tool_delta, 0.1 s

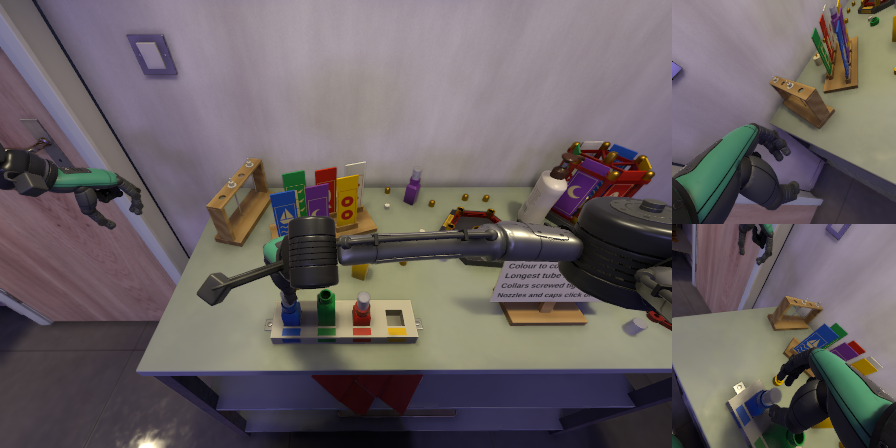R -89 411 263, -3 100 -1, -45 0 89, 35, tips 15 22 124, 24 71 125, 6 71 125, -10 41 62, -22 39 57. L -459 394 429, 0 100 1, -50 1 -86, 38, tips 15 -20 125, 23 -74 125, 6 -73 125, -10 -40 66, -21 -39 60. Base. Head 0 40. Camera 1361, 0 70 72, 100 0 0

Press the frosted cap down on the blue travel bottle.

R500500500500500499494t500505500i500497500m500496500r500499505l501500503 L500500500500500500499t500500500i500500500m500500501r500500500l500500500 B500500500
